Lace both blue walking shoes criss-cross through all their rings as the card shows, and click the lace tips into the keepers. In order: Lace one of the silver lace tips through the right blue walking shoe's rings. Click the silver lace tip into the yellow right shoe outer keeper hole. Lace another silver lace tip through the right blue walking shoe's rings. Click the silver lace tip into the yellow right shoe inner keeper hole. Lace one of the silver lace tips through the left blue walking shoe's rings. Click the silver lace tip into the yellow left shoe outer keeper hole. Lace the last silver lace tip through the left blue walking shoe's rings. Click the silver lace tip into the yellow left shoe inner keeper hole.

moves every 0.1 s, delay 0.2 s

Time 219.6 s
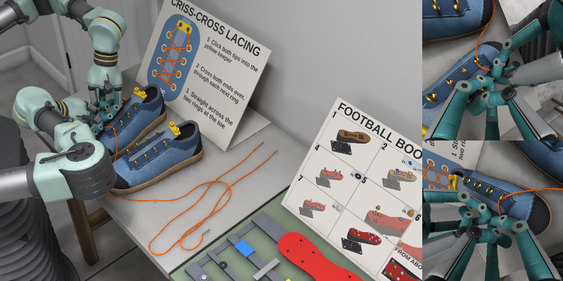C544 R420724504542570558441570459008t500524612i506501645m494502644e435673413 L423723508485594469430468436012t500472603i506496645m495496645e380669574

Rt500500501m518497489 Li488511490m511511490
Ri480500489 L496498497500500501500i487510490m513511489
Rt500500502i480500488m518497489 Lt500500501i486509489m514509489
Rt500500502i480500488m518497489 Lt500500502i485508489m515507489
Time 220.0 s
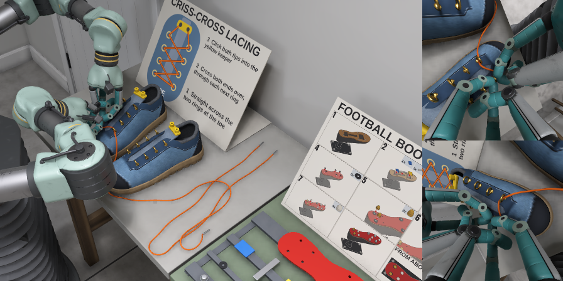C544 R420724504542569558441570459008t500524611i505502645m494503645e435672413 L423723508486594469430468436010t500472600i505499644m494499644e380669574

Rt500500501i484502491m515498491 Lt500500502i484507488m516505489
Rt500500498i497507497m503505497 Li484506488m517504489
Ri504511499m497508499 Li483505489m518502489
Rt500500498i505509499m494507499 Lt500500498i483504489m519501489
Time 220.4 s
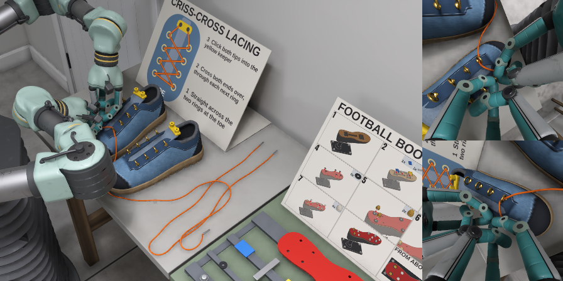C544 R420723504542569559441570459009t500524613i505504645m494504645e435672413 L423723508486594469431468436010t500472602i505499644m494499644e380669574

Ri511506502m491504500 L498498498i482503489m519500489
Ri508498503m489500502 Lm520499488
Rt500500501i503495503m497496503 Li482502488m521498488
Ri500495502m502496502 Li481502488
